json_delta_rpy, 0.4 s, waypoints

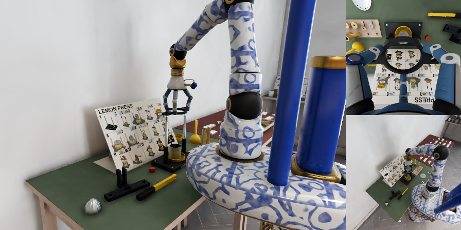R 372 -175 263, 1 0 -100, 70 71 0, 94, tips 0 -56 146, 48 26 147, -47 27 147. Base. Camera -20 778 493, 38 -89 -24, -92 -40 2

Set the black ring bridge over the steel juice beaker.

{"arm": {"position": {"x": -0.9, "y": -0.1, "z": -81.5}, "rotation": {"roll": -0.4, "pitch": 0.5, "yaw": -0.5}, "grip": 0.56, "thumb": {"thumb_x": 0.0, "thumb_y": 13.3, "thumb_z": -1.0}, "index": {"index_x": -18.4, "index_y": -10.6, "index_z": -2.0}, "middle": {"middle_x": 17.8, "middle_y": -9.8, "middle_z": -2.2}}, "base": {"forward": 0.1, "left": 0.1, "turn_left": 0.0}}
